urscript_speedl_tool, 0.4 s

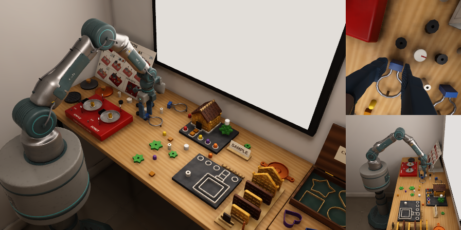R -128 1104 1374, 0 100 -1, 62 1 79, 38. Base. Camera 1139, 0 63 77, 100 0 0

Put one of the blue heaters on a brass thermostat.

speedl(in_tool([0.000, -0.001, 0.020, 0.00, 0.00, 0.00]), a=5)
rq_move(146)
set_base([0.000, 0.000, 0.000])
